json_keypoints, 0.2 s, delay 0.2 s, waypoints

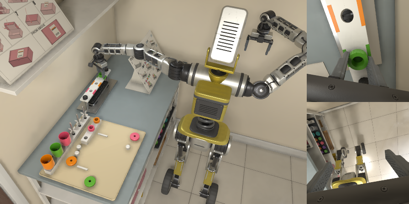R 366 -171 415, 0 0 -100, 0 -100 0, 110. L 145 773 124, 0 0 -100, 41 91 0, 36. Base. Camera -1074 -34 1250, 68 23 -70, 34 -94 2
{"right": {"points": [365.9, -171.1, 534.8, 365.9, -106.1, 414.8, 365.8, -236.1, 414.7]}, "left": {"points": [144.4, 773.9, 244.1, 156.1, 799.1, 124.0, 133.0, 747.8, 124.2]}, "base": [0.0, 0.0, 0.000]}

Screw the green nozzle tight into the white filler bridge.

{"right": {"points": [365.5, -171.6, 534.8, 365.5, -106.5, 414.8, 365.5, -236.5, 414.8]}, "left": {"points": [144.3, 774.5, 244.6, 154.1, 776.6, 124.6, 134.7, 771.5, 124.6]}, "base": [-0.7, 0.0, 0.000]}
